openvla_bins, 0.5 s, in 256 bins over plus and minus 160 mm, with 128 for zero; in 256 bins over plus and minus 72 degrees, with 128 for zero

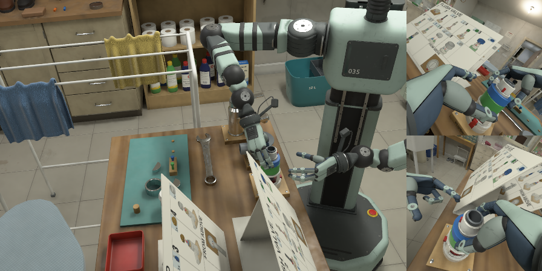R 203 70 1218, 49 72 49, -14 62 -77, 56, tips 13 3 105, 20 72 105, 5 71 105, -8 36 46. L 280 86 1199, -90 -14 41, 41 -58 70, 78, tips 13 7 104, 20 -82 107, 5 -86 105, -8 -34 56. Base. Camera 950, -6 -78 -62

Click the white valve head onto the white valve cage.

128 128 128 128 128 128 242 128 121 128 128 137 128 128 137 128 128 126 133 128 128 128 128 128 128 249 128 128 128 128 128 128 128 128 128 128 128 128 128 128 128
